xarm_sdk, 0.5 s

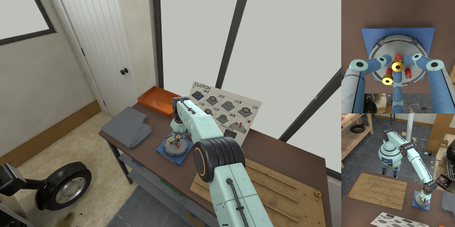R 486 505 87, 0 1 -100, -51 -86 -1, 28, tips 0 -22 147, 19 10 146, -20 10 146. Base. Camera 36 256 776, 59 40 -70, 56 -83 0
arm.set_servo_cartesian([486.2, 505.3, 87.0, -179.5, 0.5, -30.8])
arm.set_gripper_position(168)
arm.move_thumb(0.0, -22.4, 146.7)
arm.move_index(18.7, 10.2, 146.1)
arm.move_middle(-19.8, 10.4, 146.2)
base.move(0.0, 0.0, 0.0)

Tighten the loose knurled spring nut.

arm.set_servo_cartesian([486.1, 505.3, 91.1, -179.5, 0.4, 13.3])
arm.set_gripper_position(179)
arm.move_thumb(0.0, -22.6, 146.7)
arm.move_index(20.1, 11.5, 146.1)
arm.move_middle(-20.0, 11.7, 146.2)
base.move(-0.2, -0.1, 0.0)
